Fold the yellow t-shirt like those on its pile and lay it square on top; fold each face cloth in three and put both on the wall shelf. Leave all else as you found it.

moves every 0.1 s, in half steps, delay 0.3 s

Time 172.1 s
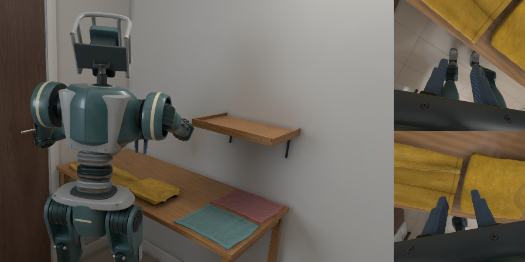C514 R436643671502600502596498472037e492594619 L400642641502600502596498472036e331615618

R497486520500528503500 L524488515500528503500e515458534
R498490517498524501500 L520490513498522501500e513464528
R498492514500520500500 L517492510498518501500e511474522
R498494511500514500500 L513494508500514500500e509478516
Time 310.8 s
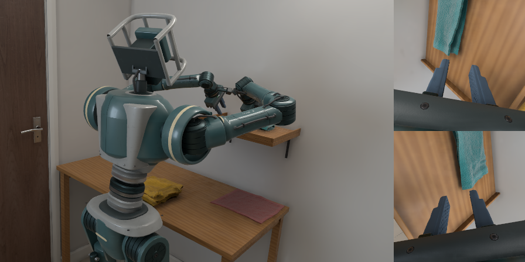C514 R575570615545569557543428554033e573543513 L537570645544569557457572446032e442547633

R454492437 L455492439
R452502431 L450502433498500501500e481488502
R450508433498500501504 L449510431497500502504e486490501
R451516434495500504500 L452516436495500504500e490492500
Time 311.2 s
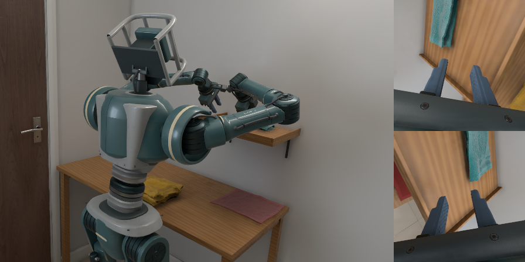C514 R567567605545569556543428555037e574541507 L529567635545569557457572446036e438545634

R458522439494500505500 L458522439494500505500
R464532445492502506500e503498478 L463532447492500506500
R469544451490502507503 L471544454490502507503
R472558456489504508500 L476560461490504510500
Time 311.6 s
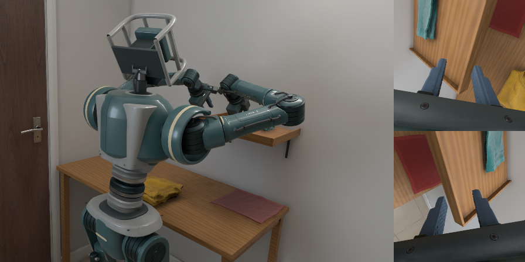C514 R557569591544571556544429556041e575540499 L519569621544571555456571445040e434543634

R473570460487504510500 L479570465488504511500
R479576465486504511500 L485576469486504511500
R486578471486502511504 L488576474486502511504
R491576477487502512500 L490576480487502512500
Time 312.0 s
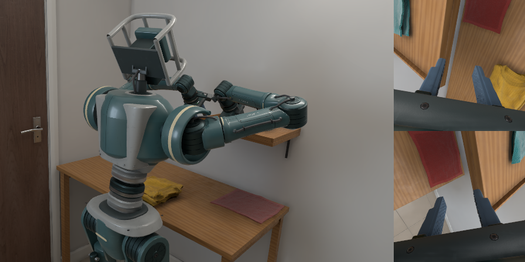C514 R549581580540577549549437560044e577542496 L512581611540578549450563441043e435547635

R494574482485500514500 L494576482487500512500
R496576485484500512500e506526501 L497578482484500512500
R498576487484500512504 L499578486484500512504
R499572488487500512500 L499574488485500514500e506530501
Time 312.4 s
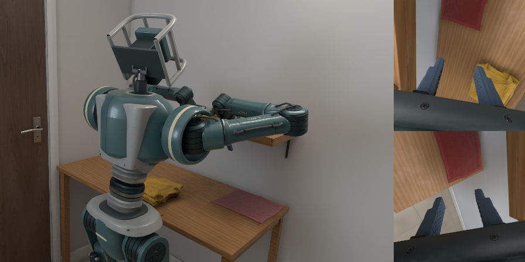C514 R547597575534585540555448565048e578549496 L510597606533585540445552435047e437555636

R500564490487500512500 L500566490487500512500e508530501
R503554490488500511500 L502554493489500508500e508528497
R502544496490500507503 L504544495490500507504
R502536496494500505500 L502536496492500506500
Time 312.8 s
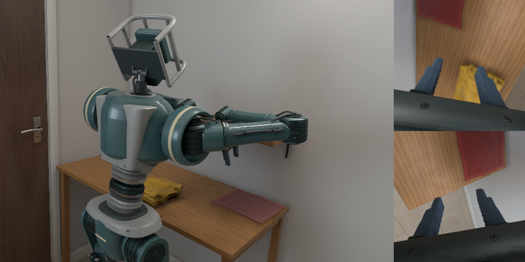C514 R547613572526592530559460570052e579556496 L510613604525592531440540430051e439563636

R502524499495500504500 L500524497495500504500
R502512499 L502514499497500502500
R500504500
L500500500
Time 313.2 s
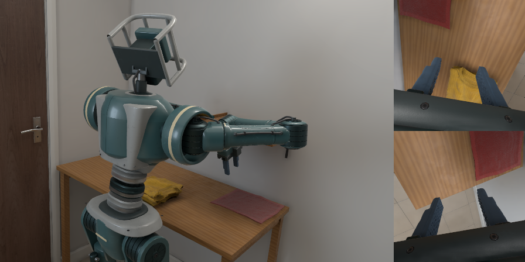C514 R547621571522594525561467572055e579559497 L510621603521594526439533428055e439567636

hold
hold
R500508500e500506500 L500508500e500506500
R500524500e500520500 L500522500e500522500
R500540500e500538500 L500540500e500538500
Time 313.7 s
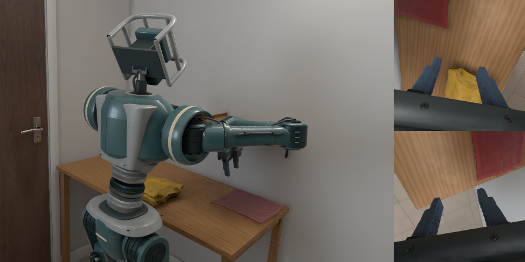C514 R547621571522594525561467572055e579559497 L510621603521595525439532428055e439568636

R500550500e500548500 L500552500e500548500
R500558500e500554500 L500558500e500554500
R500554500e500550500 L500552500e500552500
R500550500e500548500 L500550500e500548500
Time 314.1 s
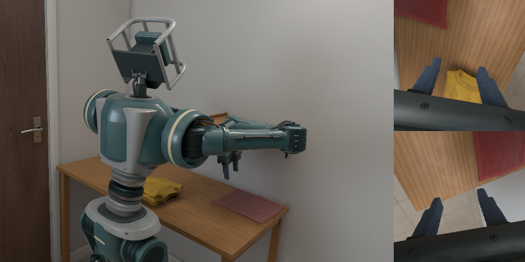C514 R547626571522594525561467572055e579563497 L510626603521595525439532428055e439572636

R500544500e500546500 L500544500e500546500
R500542500e500544500 L500542500e500542500
R500536500e499538498 L500536500e500538500
R500522500e500530497 L500524500e498530501
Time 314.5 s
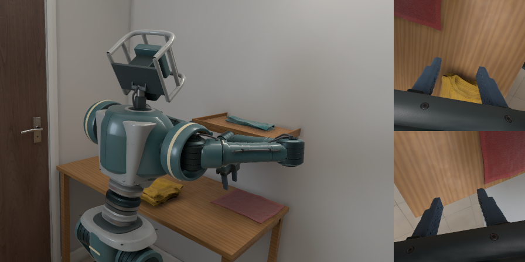C514 R547638571522594525561467572055e579574497 L510637603521595525439532428055e439583636

hold
R500500500
hold
hold
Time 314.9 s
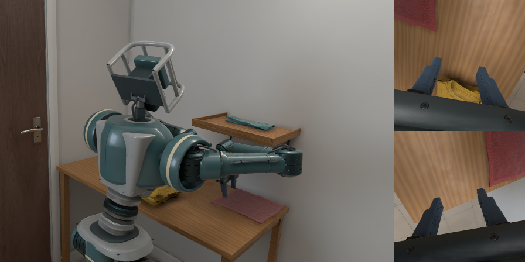C514 R547645571522594525561467572055e579583497 L510645603521595525439532428055e439591636

hold
R500504500500504503500 L500504500500504500481
R499508498500508503500 L500508500500508503500
R500512500499512506500 L500512497501512504500
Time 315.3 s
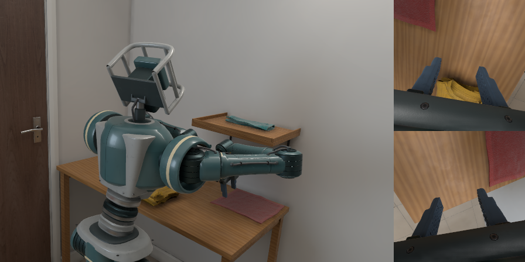C514 R547645571522594525561467572055e579582497 L510645603521595525439532428055e439591636

R502514499499514506500 L502514496499514506500
R503518500499518506500 L503518498499520506500
R503520500499522508500 L502520499499524508500
R503524500498528511500 L504524499500528510500
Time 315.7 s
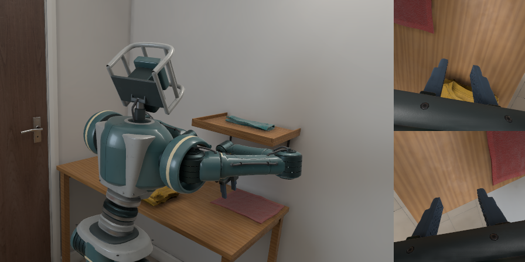C514 R548647571520595523568470567055e579584497 L511647602520595523432531433036e440592636

R504526502498532511500 L506526498498530511500
R505528504498532511500 L506528498498532511500
R506528505498532511500 L504528499498532511500
R508526507498532511500 L504528499498532511500
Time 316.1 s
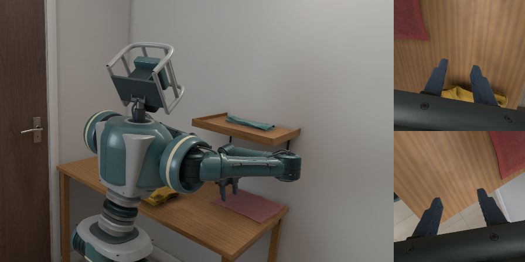C514 R548651571518596519579474555055e579586498 L511651602518596520421526445036e440593635

R508526507498534511500 L507528500498534511500
R508526507498534511500 L506526501498534511500
R507526510498532511500 L507526502498532511500
R508526511498530511500 L507524502498532511500
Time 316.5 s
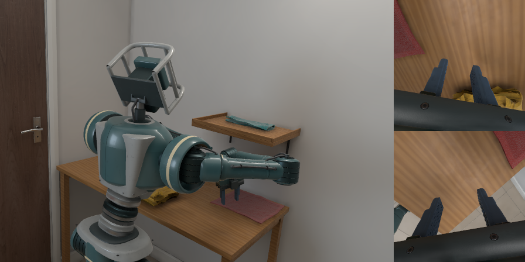C514 R550658573513598514593483532055e579591500 L513658602513598514407518468036e442595634

R508526511497530510500 L510526503497530510500
R512524513498530507500e497510512 L512526506498528507500
R515526516499528506500e496506515 L516526511498528504500
R517526520499528506500e494510519 L519524516498528504500
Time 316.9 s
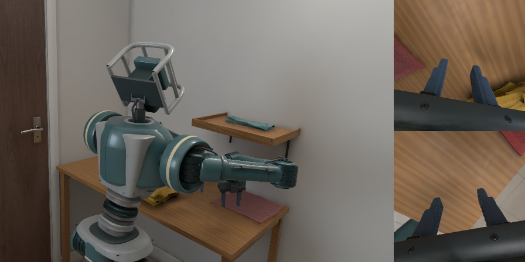C514 R551663575508599510599491510055e578594502 L514663602509599511401510491036e444597633

R519526523498526504500 L522524519498528504500
R520524527498526504500 L525524524498526504500
R521524529498526504500 L526524525499526506500
R523522531498528504500 L527522527499528506500e522504489
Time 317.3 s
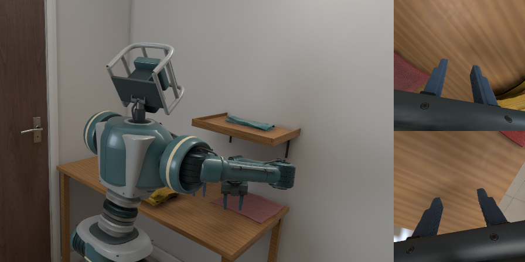C514 R555668578506599508599494492055e578596504 L518668605507599508401507508036e446599632

R524520529498528504500 L529520529498528504500e522502489
R525516531498526504500 L530516530498526504500
R525514534498524504500 L529514529498524504500
R526512535498524504500 L530512530498524504500
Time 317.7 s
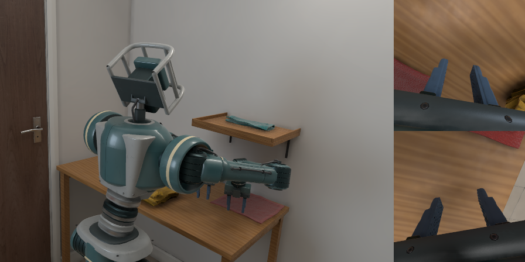C514 R559673584505600505596497472055e576599509 L523673610505600506404503528036e450600630

R527512537498522504500 L531510535498522501500
R529510539498520504500 L532508536498520501500
R530508540498518501500 L535508537497518502500
R531506539498516501500 L533506535497516502500
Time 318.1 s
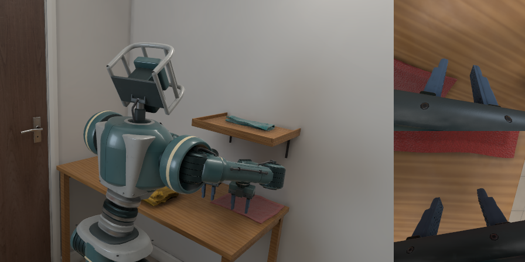C514 R565676591502600503590499455055e573602516 L530676617502600503411501545036e455602627

R529506536498514501500 L529504533498516501500
R523504531498512501500 L524502529500514500500
R519502526498510501500 L519502523498510501500
R514500519498508501500 L516500518498508501500
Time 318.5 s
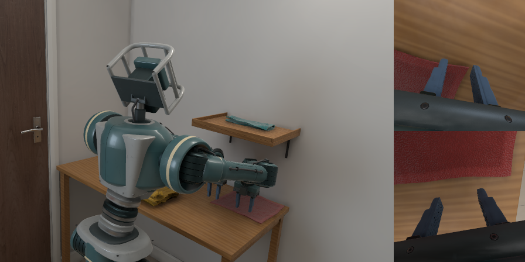C514 R571677599500600501583500444055e569604524 L537677624501600501417500556036e462604622

R511502514500506500500 L511500512
L505500506
hold
hold
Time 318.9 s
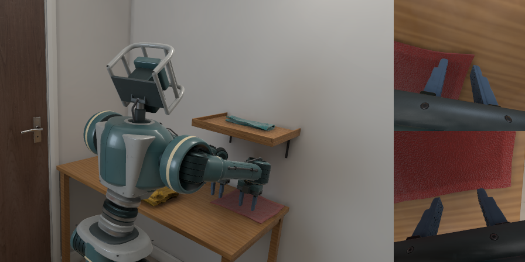C514 R575678604499600500579500439055e564605531 L541677628500600500421500562036e468605617

hold
R501504502 L501506502
R501510502 L503512500
R502518503 L504518499501502502500
R502522503 L503522500
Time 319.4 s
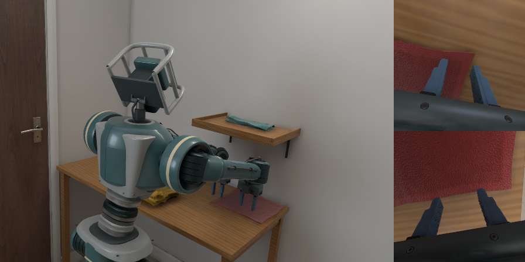C514 R575678604500600500579500438055e564605532 L541677629500600500421500562036e468605616

R502522503 L503524500
R502522503 L504526502
R502520503 L506522501
R501514502 L503514500
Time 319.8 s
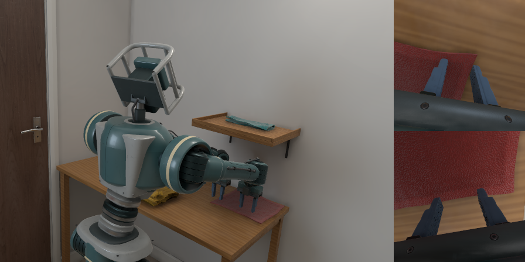C514 R576681605500600500579500438055e562606533 L541681629500600500422500562036e470607614

L500506500
hold
R500500500
hold
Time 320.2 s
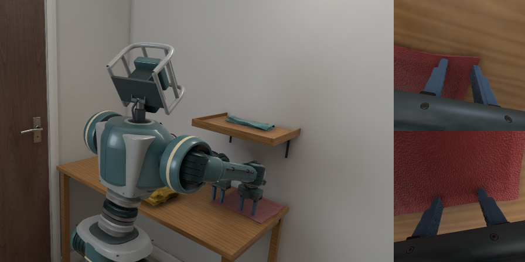C514 R576685605500600500579500438055e560609535 L542685629500600500422500562036e472609611

L500502500
R500504500500502500500 L500504500
R500506500 L500506500
R500508500 L500506500
R500508500 L500506500
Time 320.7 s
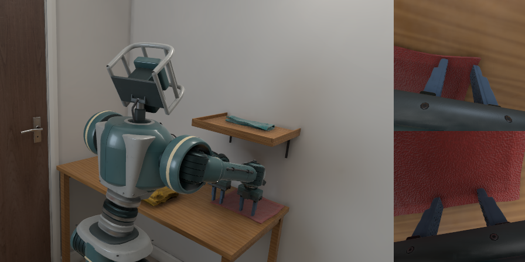C514 R576685605500600500579500438055e560609535 L542686629500600500422500562036e472610610

R500508500 L500506500
R500508500 L500508500
R500506500 L502508499
R500508500 L502508499
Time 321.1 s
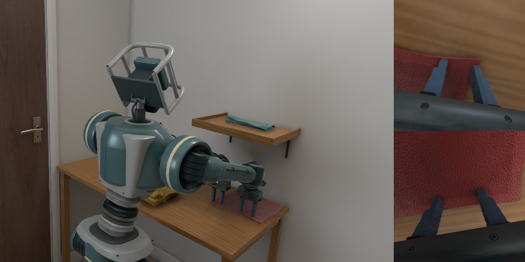C514 R576687605500600500578500438055e559610535 L542687629500600500422500562036e473610610

R500510500 L500508500
R500508500500500500496
hold
L500508500
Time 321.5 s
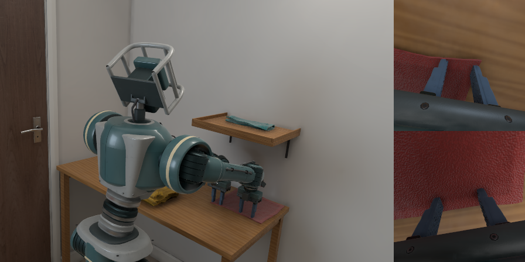C514 R576688605500600500578500438055e559610535 L542688629500600500422500562036e473611609

R500508500500500500497
hold
hold
R500506500500500503497
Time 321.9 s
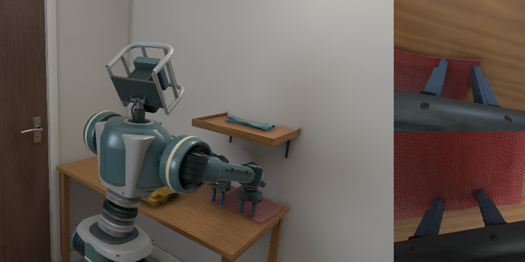C514 R576688605500600500578500438051e559610535 L542688629500600500422500562036e473611609

hold
R500508500500500500495
R500508500500500500500
R502508499
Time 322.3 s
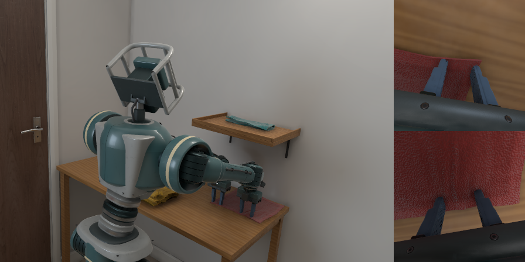C514 R576688605500600500578500438046e559610536 L542688629500600500422500562036e473611609

hold
R502508499500500500495
hold
hold
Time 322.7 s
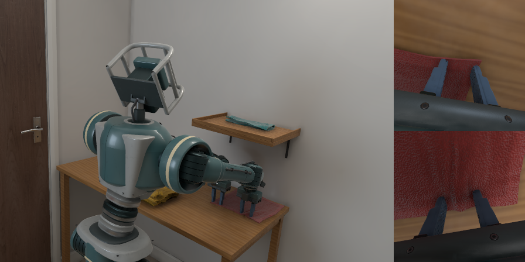C514 R576688605501600500578500438041e559610536 L542688629500600500422500562036e473611609

hold
R502508499500500503494 L500508500500500500495
hold
hold
hold
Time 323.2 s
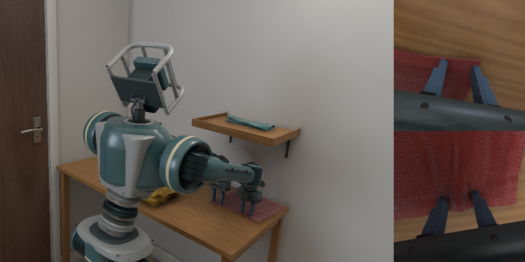C514 R576688605501600500578500438033e559610536 L542688629500600500422500562036e473611609

R502508499500500500495 L497508502500500503495
hold
hold
hold
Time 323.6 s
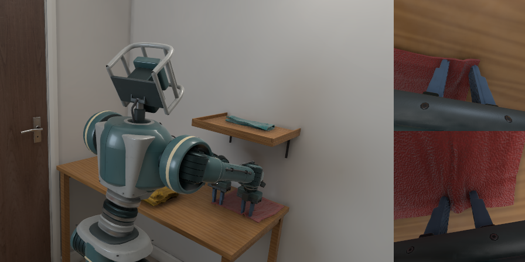C514 R576688605500600500578500438031e559610536 L542688629501600500422500562032e473611609

R502510499500500500495 L496510501501500502494
R502508499
R502508499500500500494 L495508504501500502495
hold
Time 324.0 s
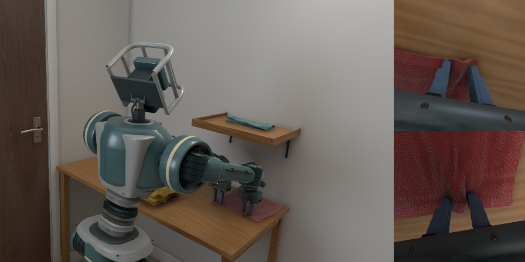C514 R576688605500600500578500438027e559610536 L543688629500600500422500562027e474611608

R502508499498500501495 L495510504500500503495
hold
R500508497500500500494 L494508502500498500493
R500508497500500500494 L494508502500498500493
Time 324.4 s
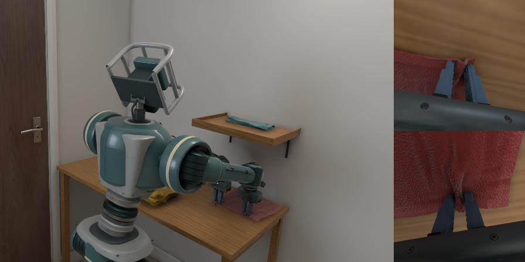C514 R576688605500600501579500438013e559610536 L543688629501600501422500563014e474611608

hold
L495510504
hold
R505510496 L495508504501500504490
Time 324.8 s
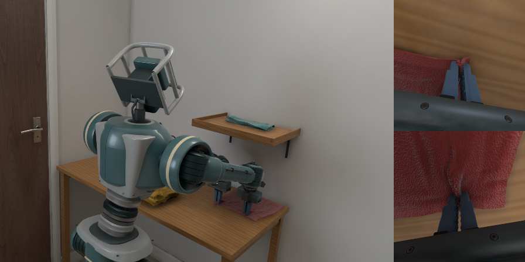C514 R576688606500600501579501438006e559610535 L543688629501600500422501562005e473611609

hold
R505508496497502500490 L494510505501500502500
hold
R505508496499500498500
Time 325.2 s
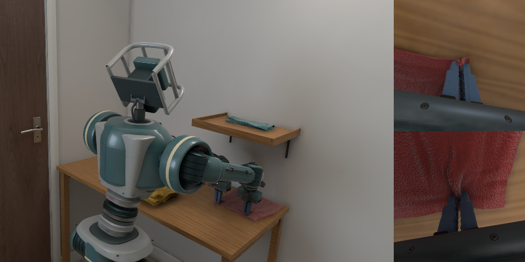C514 R576688606500600501579501438006e559610535 L543688629501600500422501562004e473611608

hold
R505510496
hold
R505508496
